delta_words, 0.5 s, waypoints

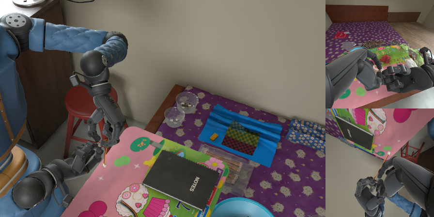R -151 788 617, 59 -39 71, 12 91 40, 0, tips 17 38 107, 25 55 109, 6 45 63, -14 43 56. L -145 786 618, -36 80 -48, -90 -16 41, 0, tips 17 -35 107, 25 -57 109, 6 -44 67, -13 -41 60. Camera 1254, 3 72 69, 100 -4 0

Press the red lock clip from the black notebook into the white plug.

R near 1 cw 1t503507497i499491495m500500500r500500500 L right 0 ccw 1t501497499i500503498m500500500r500500500
